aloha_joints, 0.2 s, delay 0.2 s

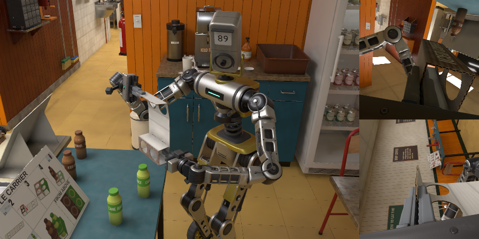R joints 53 22 -12 96 -72 75 48, 474 -61 1231, 5 100 0, 14 -1 -99, 2. L joints 36 40 -45 94 -41 57 96, 432 39 989, -5 -100 0, 100 -5 0, 2. Torso joints 409. Base. Camera 1194 1021 1744, -58 -68 -44, -76 65 1
[0.628, 0.698, -0.791, 1.635, -0.724, 0.999, 1.672, 0.02, 0.933, 0.380, -0.211, 1.679, -1.253, 1.305, 0.833, 0.02, 0.409, 0.000, 0.000, 0.000]

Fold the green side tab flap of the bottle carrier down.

[0.628, 0.697, -0.792, 1.632, -0.724, 1.000, 1.671, 0.00, 0.876, 0.450, -0.275, 1.707, -1.181, 1.228, 1.513, 0.00, 0.410, 0.000, 0.000, 0.000]
